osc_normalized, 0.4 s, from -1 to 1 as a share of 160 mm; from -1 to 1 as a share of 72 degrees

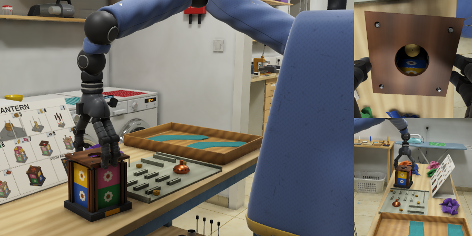R 652 145 165, 0 -1 -100, -99 16 0, 126, tips 0 -77 177, 15 72 178, -15 71 178. Camera -242 975 506, 58 -79 -19, -80 -59 2

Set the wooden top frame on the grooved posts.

[-0.001, 0.000, -0.057, 0.000, 0.000, 0.000, -0.46, 0.000, 0.000, 0.000, 0.000, 0.000, 0.000, 0.000, 0.000, 0.000]
